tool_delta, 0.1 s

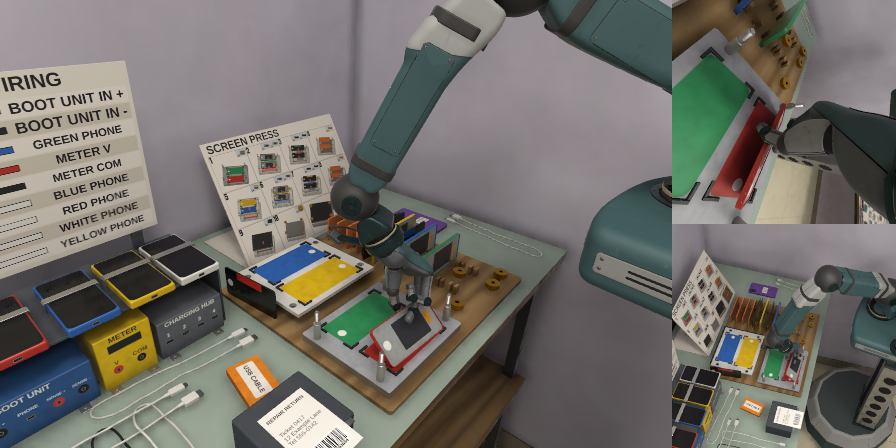R 133 488 593, 4 89 -46, 88 18 44, 0, tips 56 52 113, 21 46 120, 5 40 64. Base. Camera 563, 0 46 89, 100 -1 0

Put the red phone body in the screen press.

R507502504502496493500t502501499i500500500m500499500 B500500500
